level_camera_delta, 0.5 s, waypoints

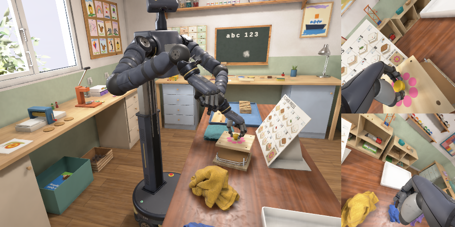R 121 255 711, 0 100 0, 82 0 -58, 0, tips 21 44 80, 17 48 125, 6 43 74, -10 40 66, -22 39 60. L 322 508 1028, 2 100 0, -88 2 47, 23, tips 14 -28 124, 23 -65 125, 5 -67 125, -10 -43 56, -22 -41 51. Base. Camera 629, -2 34 94, 100 5 0

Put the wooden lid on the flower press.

R500500501500500500500t500500500i500500500m500500500r500499501l500500500 L480504466500500501485t501475491i498512496m500514495r500501500l501500500
